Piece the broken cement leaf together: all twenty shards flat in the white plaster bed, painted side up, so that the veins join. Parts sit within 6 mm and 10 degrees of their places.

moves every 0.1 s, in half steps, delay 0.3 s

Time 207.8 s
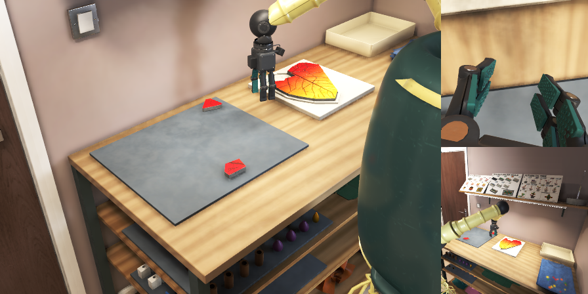C534 R530689612501600494532494405061e635574609

R458498377501486502500e432478475
R459498379501484502500e429478472
R459500379501484502500e424480469
R460500378501486502500e420484464
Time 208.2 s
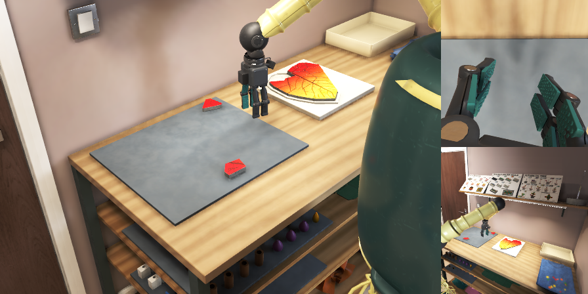C534 R521689585501600496542496409061e623568604

R459500379501486502500e419486460
R459504381501486502500e416488457
R460508385501486502500e415492455
R467516401501486502500e422500459
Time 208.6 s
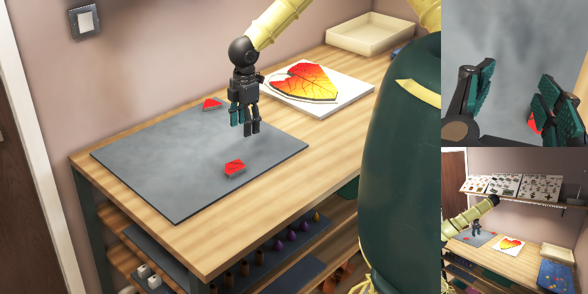C534 R512689559501600498552498415061e606563597

R474522422501488502500e435508466
R483528453
R493528477498496501500
R498518492
